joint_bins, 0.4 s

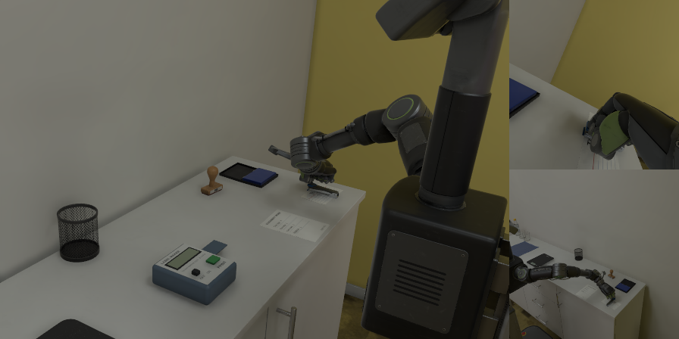R joints 135 61 7 77 -117 -63 128, 461 -593 829, 18 -28 -94, -20 -95 25, 0, tips 23 46 75, 21 52 109, 6 50 71, -12 46 64, -27 44 58. Torso joints 683. Camera -23 726 1425, 42 -83 -38, -88 -48 7

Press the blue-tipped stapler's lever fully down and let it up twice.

109 124 134 119 131 137 133 0 128 128 128 128 128 128 128 128 128 128 128 128 128 128 128 128
